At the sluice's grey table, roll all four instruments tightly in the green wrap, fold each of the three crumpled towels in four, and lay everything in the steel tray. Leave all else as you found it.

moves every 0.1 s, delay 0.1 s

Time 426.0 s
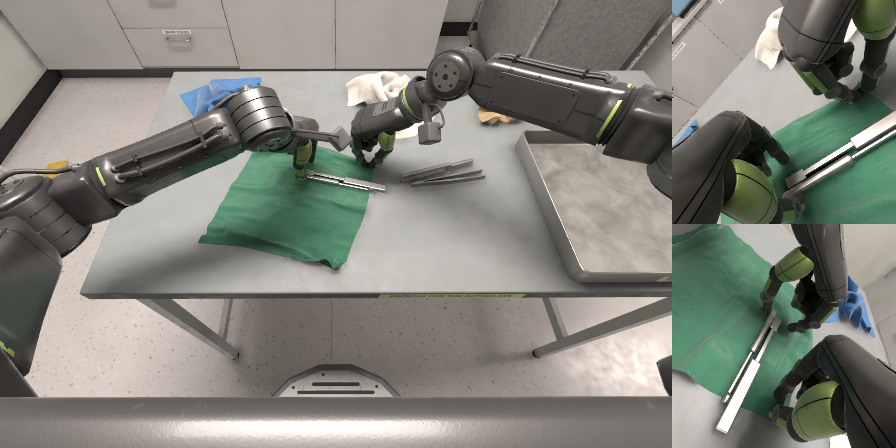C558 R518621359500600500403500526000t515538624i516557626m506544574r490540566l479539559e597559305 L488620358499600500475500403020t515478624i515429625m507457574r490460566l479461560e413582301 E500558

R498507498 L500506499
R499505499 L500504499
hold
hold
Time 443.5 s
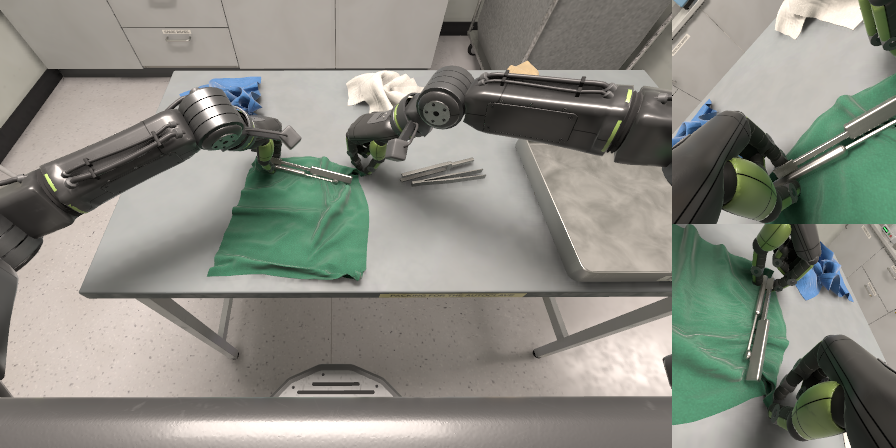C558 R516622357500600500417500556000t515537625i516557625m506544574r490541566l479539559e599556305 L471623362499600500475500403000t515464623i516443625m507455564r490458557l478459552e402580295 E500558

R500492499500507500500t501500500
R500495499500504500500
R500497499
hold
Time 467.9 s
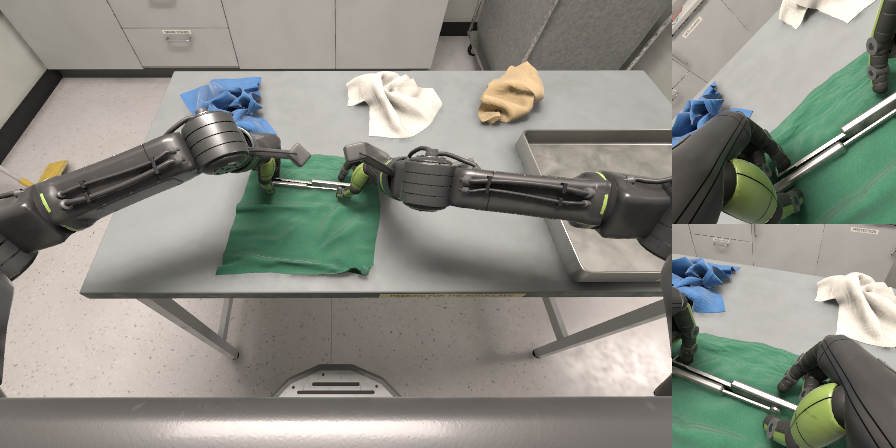C558 R505623348447584508507495600016t515525624i515566625m507545568r490541560l478541554e603575297 L472623352500600500486500401012t515473624i515434626m506457573r490459566l479461559e400582292 E500558

Ri500499500m500500502r500500502l500500503
Rm500500502r500500502l500500502
Rr500500502l500499502
Rm500500502r500500502
hold
Rm500500502
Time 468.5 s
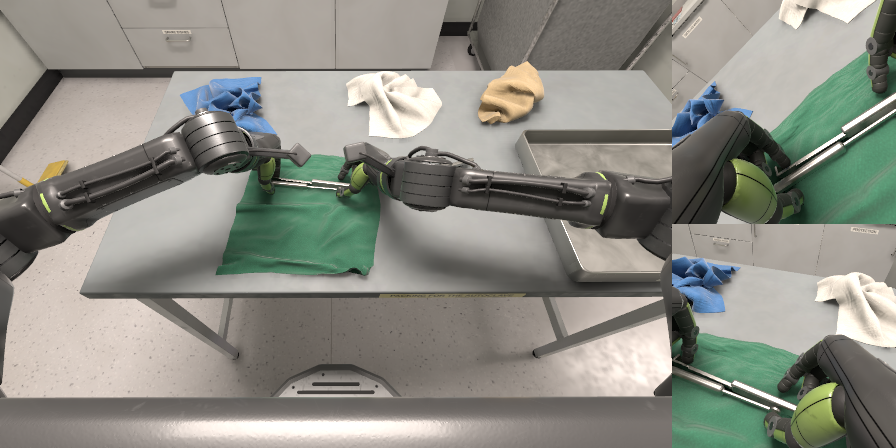C558 R505623348446584508507495600013t515527624i515566625m507545572r490540566l478539559e603575297 L472623352500600500486500401013t515473624i515433626m506457574r490459566l478461560e400582292 E500558

R500498499m500500501
R500497499m500499501 L500498499
R500494499m500499501 L500496499
R501491499e502492502 L500493499
R502488499 L500491499
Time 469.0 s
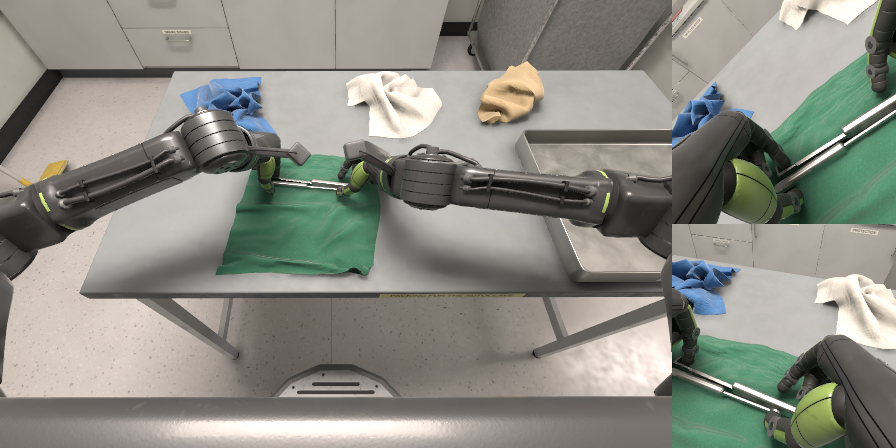C558 R505622348446584508507495600013t515527624i515566625m507544574r490540566l478539559e603575298 L472623352500600500486500401013t515473624i515433626m506457574r490459566l478461560e400582292 E500558

R503486500500499498500 L500490499
R507485501500498496500 L499489500
R515485503500497494500 L499489501500501500500
R522487504499496491500 L497490501500503500500
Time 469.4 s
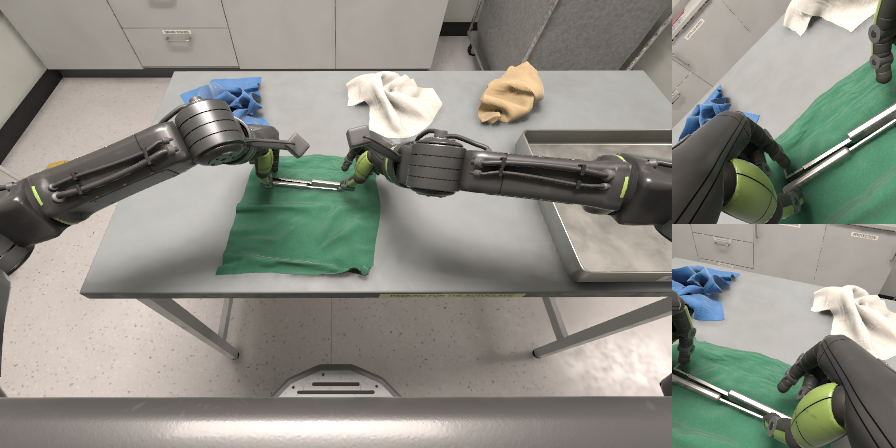C558 R508617349450586507504495600013t515527624i515566625m507544574r490540566l478539559e604570298 L472619352500600500486500401013t515473624i515433626m506457574r490459566l478461560e400580293 E500558

R528489506499494489500 L493491503500505500500
R531490507499493487500e512472496 L490492506500506500500
R533491507499493486500 L487494508501508500500
R533491507499493486500 L484495509501510500500
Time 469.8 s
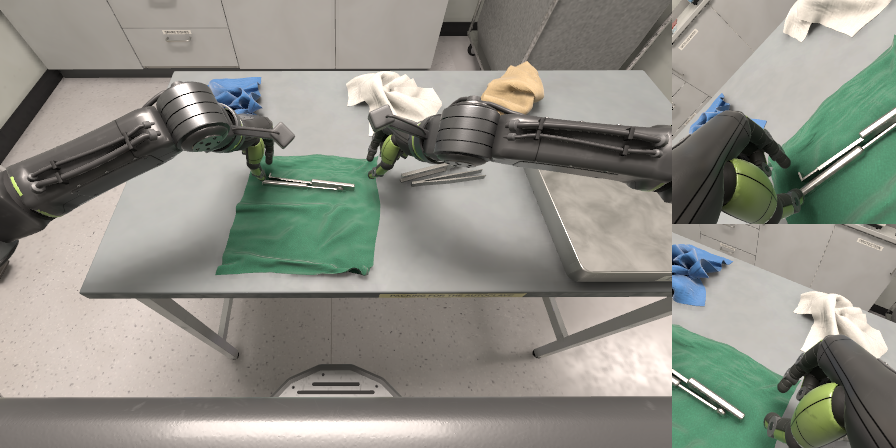C558 R521613352465594502495496600013t515527624i515566625m507544574r490540566l478539559e609560297 L468615354500600500478500402013t515473624i515433626m506457574r490459566l478461560e398577292 E500558

R534493506499493486500 L483495509500510500500
R536495506500492487500 L483495510500510500500
R537498506501491488500 L483495510500510500500
R536501504502491489500 L485495509500510500500
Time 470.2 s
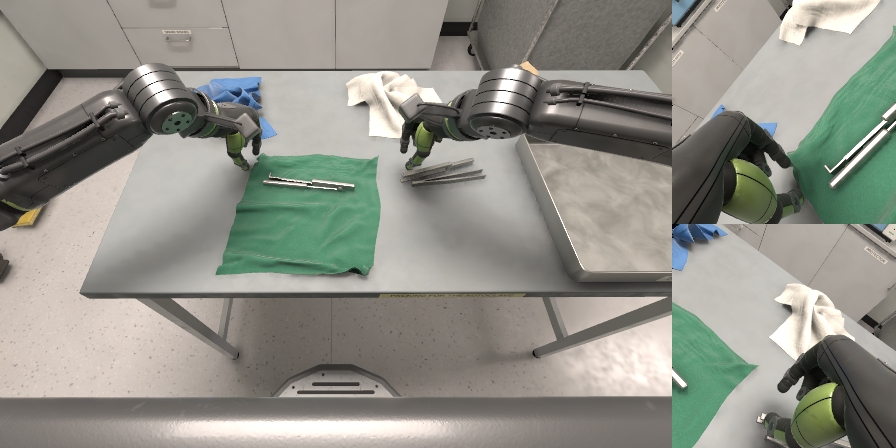C558 R537611355485599498483499598013t515527624i515566625m507544574r490540566l478539559e614552293 L461614359500600500463500407013t515473624i515433626m506457574r490459566l478461560e393574289 E500558

R533503503502492490500e510494489 L486496508500509500500
R527502503502494492500e508494491 L489497507501507500500
R519501502501496495500 L492498504500505500500
R510501500500497497500 L495498502500503500500
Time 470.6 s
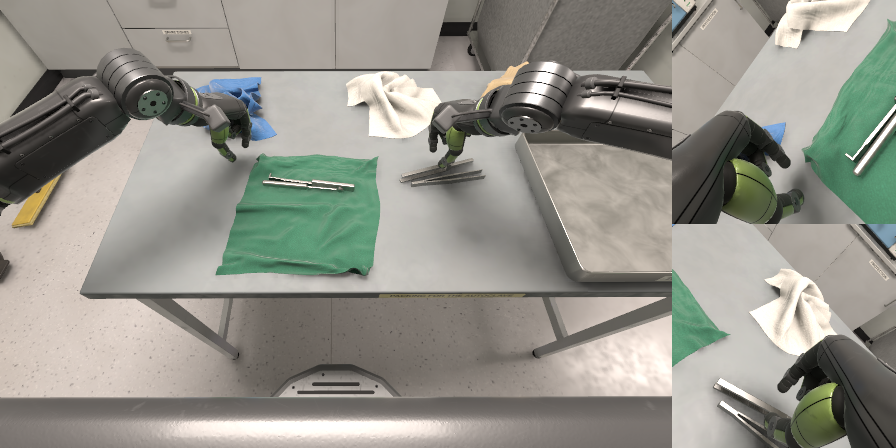C558 R551612356498600500472500596013t515527624i515566625m507544574r490540566l478539559e619550288 L455613363499600500452500412013t515473624i515433626m506457574r490459566l478461560e390572288 E500558

hold
R501499499 L499499499
hold
hold
hold
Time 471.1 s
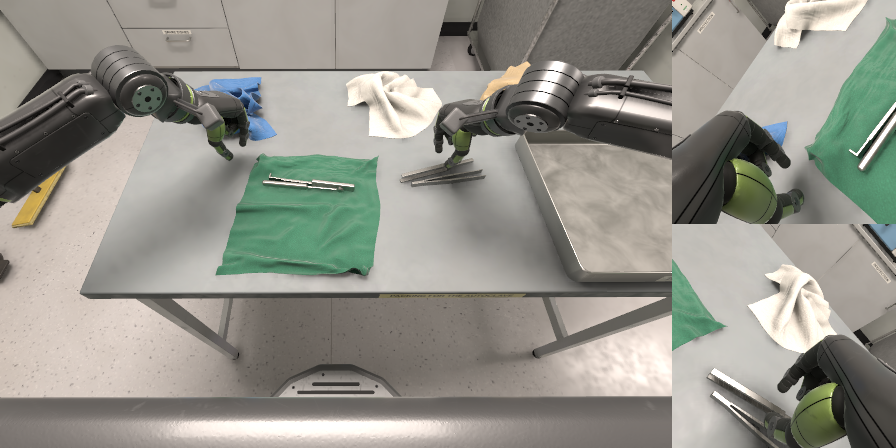C558 R553613357500600499470500595013t515527624i515566625m507544574r490540566l478539559e620550287 L454613363499600500450500413013t515473624i515433626m506457574r490459566l478461560e390572287 E500558

R500500500
R499503501
R499507501
R499510502
R500511502
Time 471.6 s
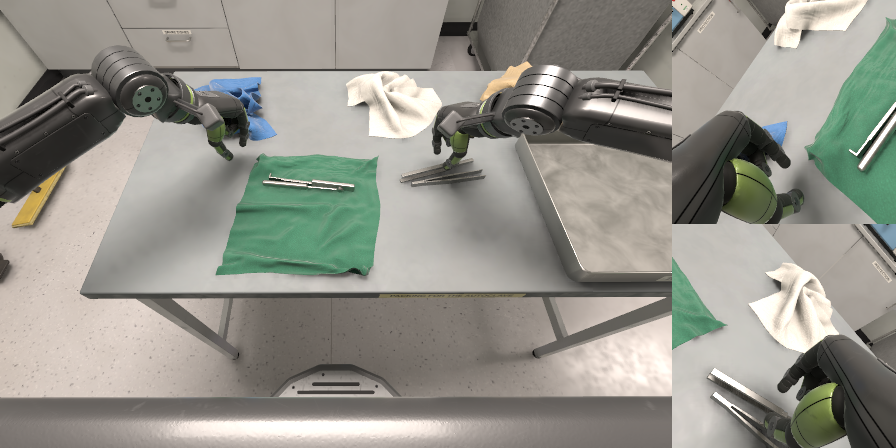C558 R552615357500600499470501595013t515527624i515566625m507544574r490540566l478539559e619550287 L454613363499600500450500413013t515473624i515433626m506457574r490459566l478461560e390572287 E500558

R500511502501500500500
R500510501
R499508500
R499505499
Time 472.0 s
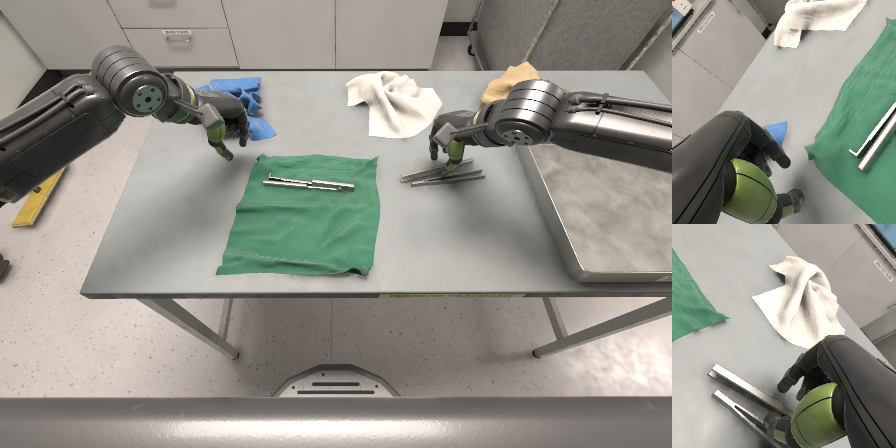C558 R552620358500600500470500595013t515527624i515566625m507544574r490540566l478539559e619553288 L455613363499600500450500413013t515473624i515433626m506457574r490459566l478461560e390572287 E500558

R500504499
R500503499
R500501499
R500501499
hold
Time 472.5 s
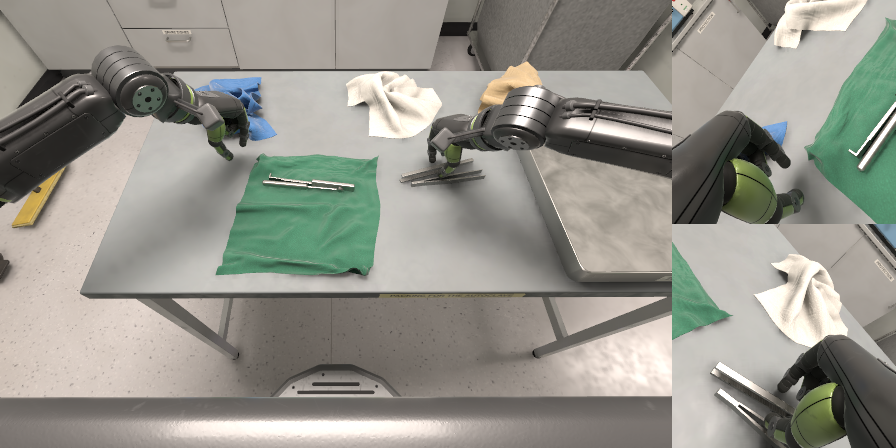C558 R552622359500600500470500595013t515527624i515566625m507544574r490540566l478539559e618554289 L454613363499600500450500413013t515473624i515433626m506457574r490459566l478461560e390572288 E500558

hold
Rt500504500i500496500
hold
Ri500496500
Rt500504500i500495500
Rt500504500
